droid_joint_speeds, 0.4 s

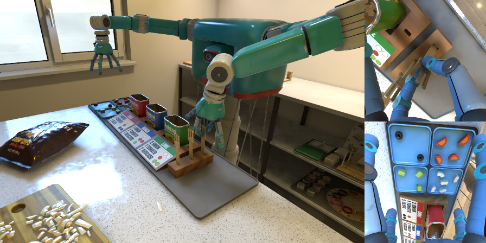R joints 78 65 -67 86 95 -92 -109, 517 -338 194, 0 0 -100, -83 55 0, 126, tips 0 -73 123, 72 0 123, 0 72 123, -72 0 123. L joints 85 87 -98 123 -78 54 -127, 372 312 114, 3 -26 -97, -99 -13 0, 0, tips 0 5 123, 85 0 117, 0 -8 123, -85 0 117. Torso joints 544. Base. Camera 741 835 449, -44 -79 -42, -88 48 2

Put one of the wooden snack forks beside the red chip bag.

[0.00, 0.00, 0.00, 0.00, 0.00, 0.00, 0.00, 0.00, 0.000, 0.000, 0.000, 0.000, 0.000, 0.000, 0.000, 0.000, 0.000, 0.000, 0.000, 0.000, 0.29, 0.18, 0.27, 0.02, 0.39, 0.45, -0.05, 1.00, 0.000, 0.000, 0.000, -0.018, 0.000, 0.009, 0.000, 0.000, 0.000, 0.006, 0.000, 0.003, 0.000, 0.000, 0.000, 0.000]
